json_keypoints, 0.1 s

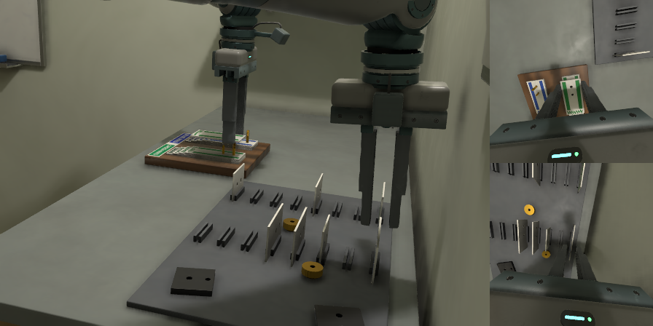R 672 -585 85, 6 -4 -100, 81 -58 7, 22. L 627 -137 75, 0 0 -100, -57 -82 0, 50. Base. Camera 292 -1109 338, 33 89 -30, 94 -33 6
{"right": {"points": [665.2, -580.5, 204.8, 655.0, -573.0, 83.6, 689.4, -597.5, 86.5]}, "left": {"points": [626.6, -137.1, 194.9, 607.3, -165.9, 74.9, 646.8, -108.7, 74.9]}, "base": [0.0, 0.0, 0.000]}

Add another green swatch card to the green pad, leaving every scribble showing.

{"right": {"points": [665.4, -579.9, 201.0, 655.2, -572.4, 79.9, 689.7, -596.9, 82.8]}, "left": {"points": [627.2, -137.8, 193.9, 609.6, -164.2, 73.9, 645.7, -111.9, 73.9]}, "base": [-0.1, -0.2, 0.000]}
